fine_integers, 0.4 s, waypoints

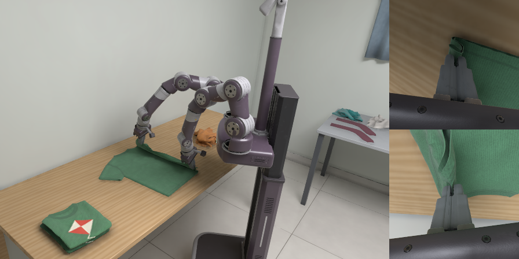R 590 -163 107, 17 -34 -93, 49 84 -22, 3. L 268 -47 49, -19 -38 -91, 39 82 -42, 4. Base. Camera 164 1402 920, 7 -91 -41, -99 -11 7
59033,-16255,10710,6965,27765,-4252,304,26850,-4678,4947,-6647,-28951,6439,376,0,0,0

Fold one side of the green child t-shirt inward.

61278,-11538,7600,7023,26848,-5223,0,27713,-2930,3957,-6539,-28360,8078,161,14,-13,-6
